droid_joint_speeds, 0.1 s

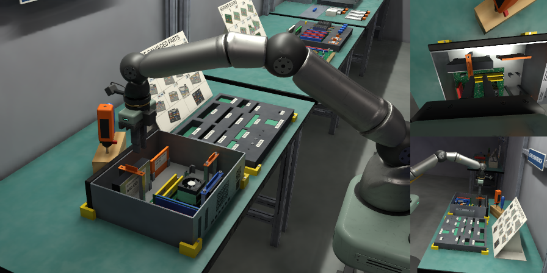R joints -25 50 -16 59 13 73 12, 675 198 175, 0 -1 -100, -2 -100 1, 18. Torso joints 501. Base. Camera 90 1098 800, 35 -80 -49, -91 -42 3

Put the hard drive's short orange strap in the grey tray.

[-0.03, 0.24, 0.03, -0.33, 0.01, 0.08, 0.11, 0.84, 0.000, 0.000, 0.000, 0.00]
